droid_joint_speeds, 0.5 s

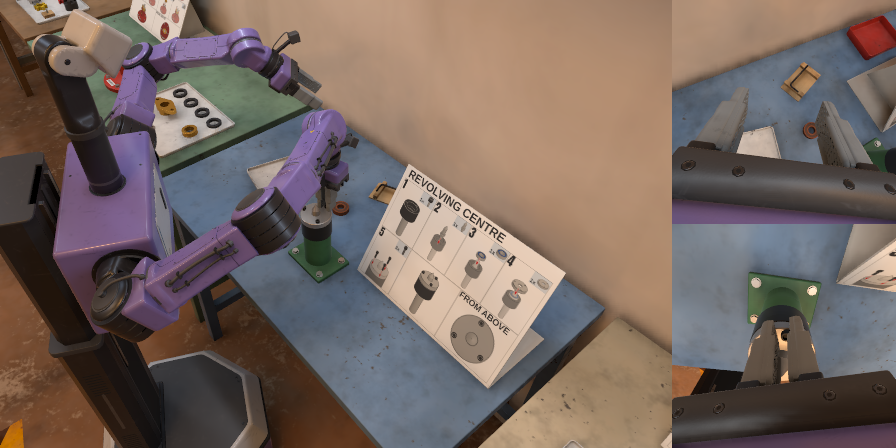R joints 121 4 66 79 97 94 -7, 490 47 978, 0 -1 -100, 68 -73 0, 13. L joints 138 84 66 124 61 75 11, 529 315 1101, 75 -15 -65, -19 -98 0, 68. Torso joints 682. Base. Camera 282 -899 1883, 17 68 -71, 97 -25 -1

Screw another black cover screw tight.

[-0.05, 0.05, 0.06, 0.03, -0.08, 0.04, -2.23, 0.86, 0.00, 0.00, 0.00, 0.00, 0.00, 0.00, 0.00, 0.28, 0.000, 0.000, 0.000, 0.000]
